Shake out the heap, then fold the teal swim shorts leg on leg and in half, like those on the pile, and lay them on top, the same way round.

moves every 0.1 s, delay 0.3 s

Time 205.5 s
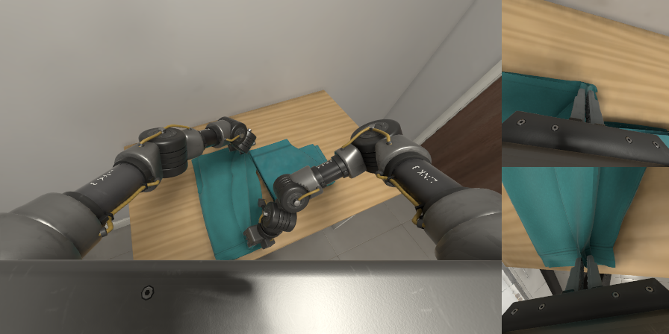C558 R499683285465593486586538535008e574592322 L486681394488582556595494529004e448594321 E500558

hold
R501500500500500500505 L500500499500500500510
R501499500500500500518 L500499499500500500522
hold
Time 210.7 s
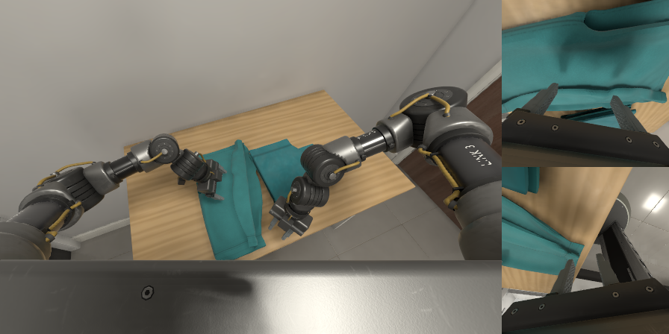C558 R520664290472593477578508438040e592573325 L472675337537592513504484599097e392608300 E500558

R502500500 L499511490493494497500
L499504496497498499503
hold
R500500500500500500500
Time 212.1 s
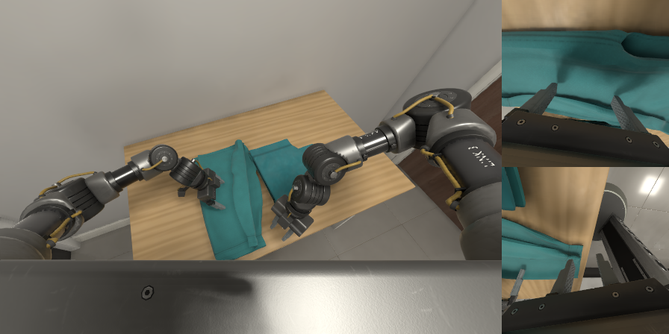C558 R521664290472593475568500426040e593573324 L471683332542591504490501599100e391612295 E500558

L500503500501499500500
L500503500
L500503500
L500504500
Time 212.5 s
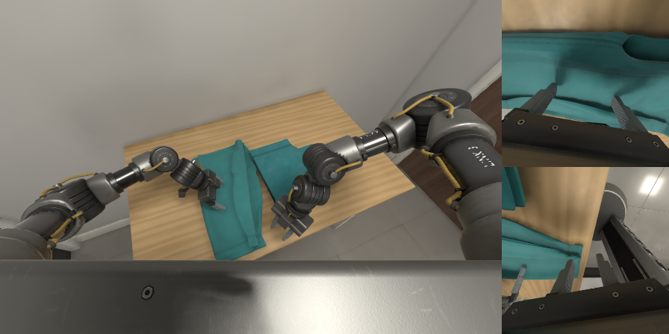C558 R521664290472593475568500426040e593573324 L471684332542591504490501599100e391613295 E500558

L501504499
L501504499
L500503500500500500497
L500503500
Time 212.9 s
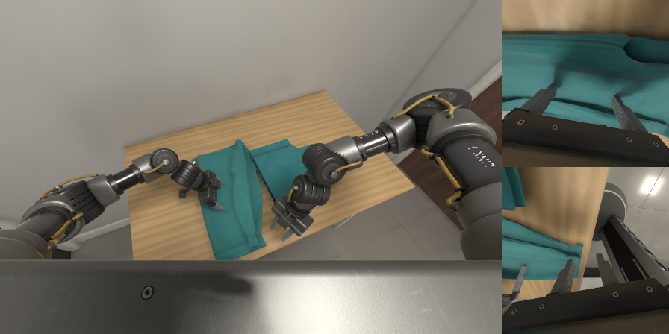C558 R521664290472593475568500426040e593573324 L471686332542591505489500599100e391613294 E500558

L500503500
L500504500
L500500500
hold
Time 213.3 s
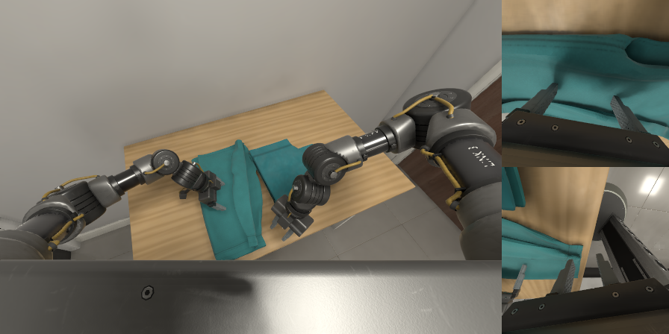C558 R521664290472593475568500426040e593573324 L471687332542590505489500599098e392614294 E500558

hold
L500500500500500500503
hold
hold
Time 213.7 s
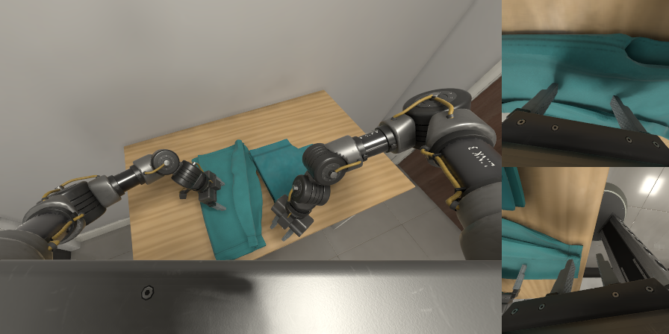C558 R521664290472593475568500426040e593573324 L471686332542590505489500599098e392614294 E500558

L500501500500500500497
L501500500
L502498500
L505497501
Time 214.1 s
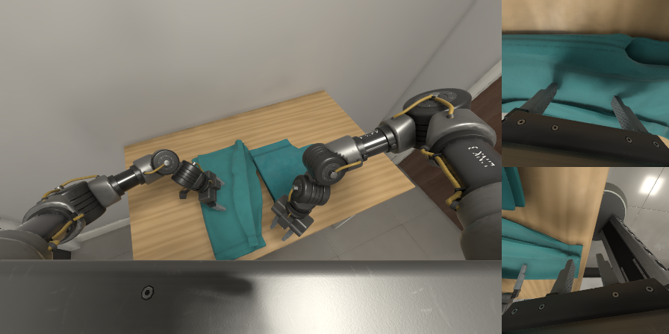C558 R521664290472593475568500426040e593573324 L471686332542590505489500599100e392614294 E500558

L510498502
L513499502
L514500502
L514500502500500500503
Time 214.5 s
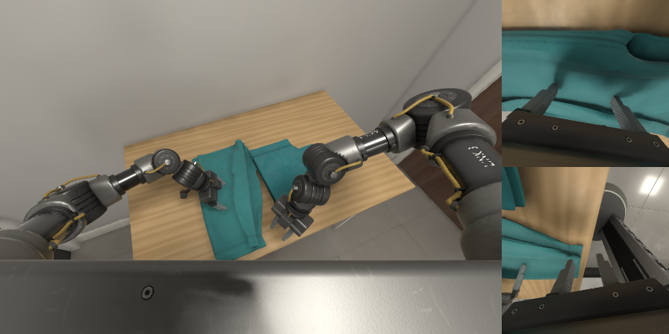C558 R521664290472593475568500426040e594573324 L472686332542590505489500599097e392614294 E500558

L514500502
L514499501
L514499502500500500497
L513500502
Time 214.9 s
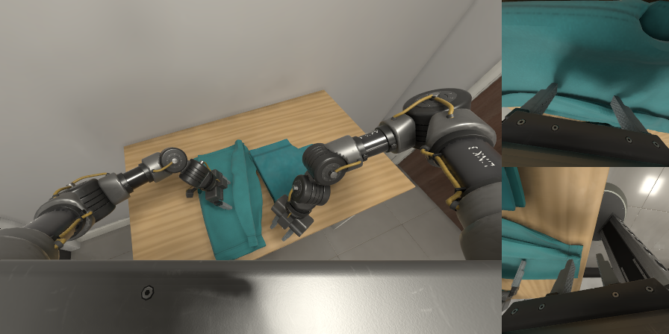C558 R521664290472593475568500426040e593573324 L477686333542590505489500599100e396615296 E500558

L514499502
L513499501
L513498502
L513499501
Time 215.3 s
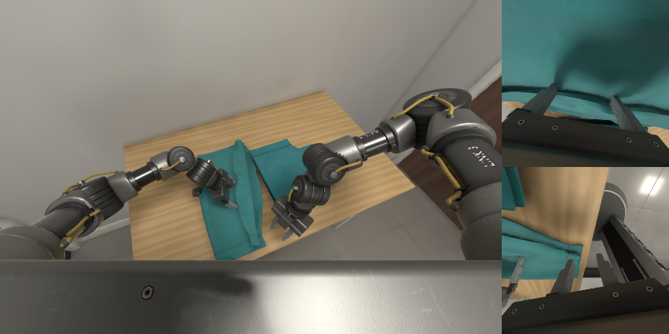C558 R521664290472593475568500426040e593573324 L483686333542590505489500599097e401615298 E500558

L513498502500500500503
L512498501
hold
L502500500501500500497
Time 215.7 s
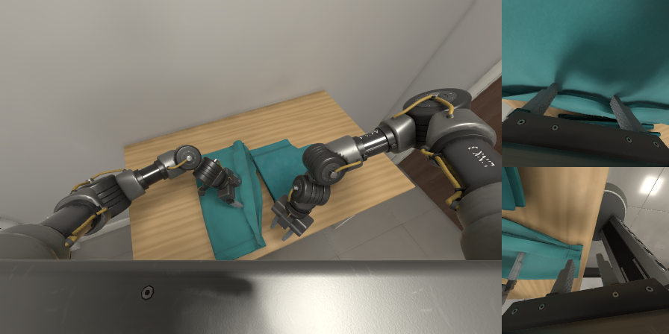C558 R521664290472593475568500426040e593573324 L488685334542590504489500599097e405616300 E500558

hold
L500500500
L500499500500500500509
hold
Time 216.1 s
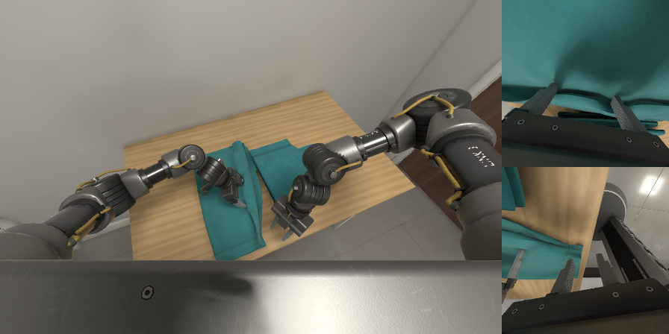C558 R521664290472593475568500426040e593573324 L490685334542590505489500599100e408616301 E500558

hold
L500500500
hold
hold
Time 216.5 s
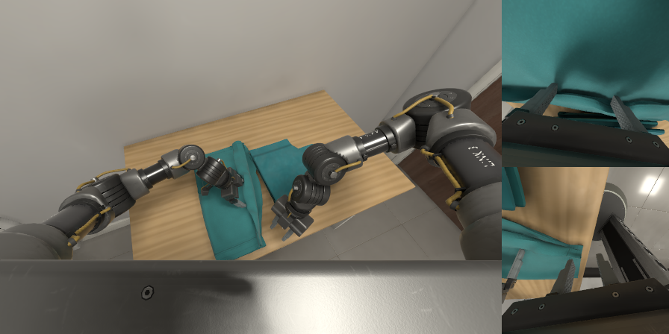C558 R521664290472593475568500426040e593573324 L490685334542590505489499599099e408616301 E500558

L506499501
L512498502
L516497502
L515497502499500501500
L515497502
L515497502
